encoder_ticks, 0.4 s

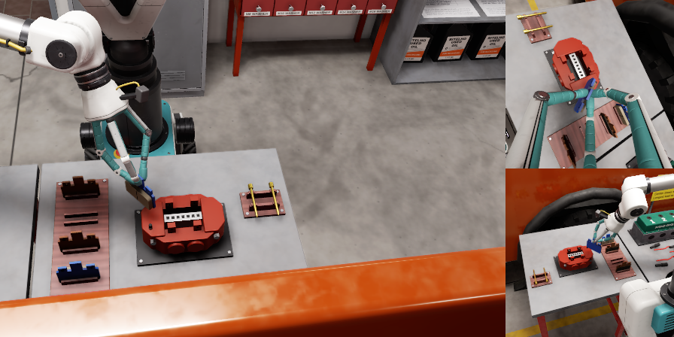R joints 135 38 -110 121 -93 57 -42, 552 10 167, 40 29 -87, 62 -79 2, 1, tips 0 -9 199, 4 4 199, -4 3 198. Torso joints 158. Camera 1238 41 1027, -62 18 -77, 16 98 10
3585,2479,799,3424,989,2696,1565,1,0,-9,199,4,4,199,-4,3,198,158

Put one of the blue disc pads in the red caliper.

3366,2483,954,3237,1208,2720,807,3,0,3,194,-9,-6,192,9,-6,192,158
